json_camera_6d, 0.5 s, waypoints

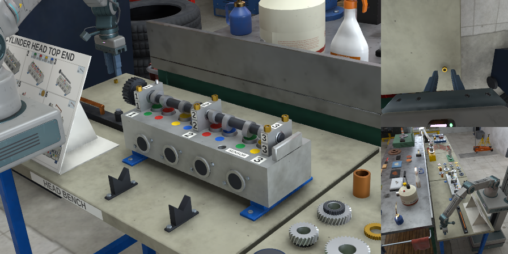R -255 -188 2015, 9 90 42, -70 -24 67, 32. Base. Camera 712, -9 -90 -43
{"arm": {"position": [-0.255, -0.188, 2.015], "rotation": [-0.707, 0.359, -0.609, -0.701, -0.242, 0.671], "gripper": 0.032}, "base": [0.000, 0.000, 0.000]}

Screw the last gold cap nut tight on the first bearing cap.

{"arm": {"position": [-0.253, -0.165, 2.026], "rotation": [-0.692, 0.368, -0.621, -0.716, -0.241, 0.655], "gripper": 0.032}, "base": [0.000, 0.000, 0.000]}
